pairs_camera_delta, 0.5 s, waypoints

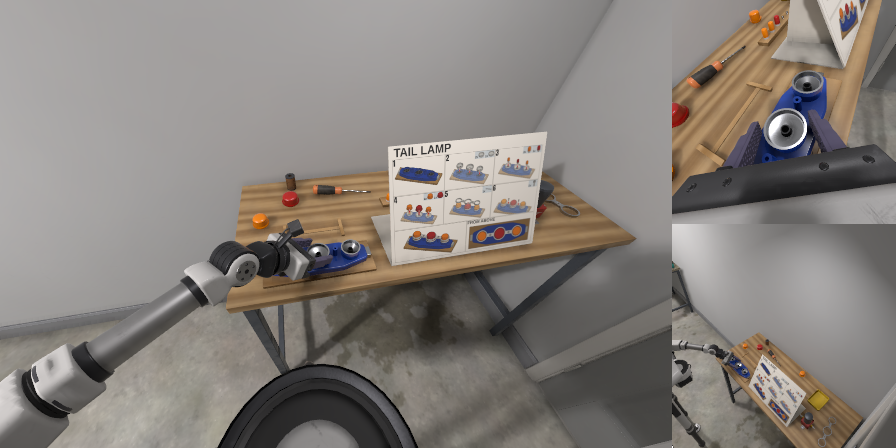R -47 67 606, 58 -1 82, 70 51 -49, 65. Base. Camera 538, 0 -70 -71

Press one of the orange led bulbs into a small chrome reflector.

position x=+22 y=-48 z=+9 rotation rx=-0.5 ry=+0.6 rz=+0.7 grip=+1 | base forward=+0 left=+0 turn_left=+0.0
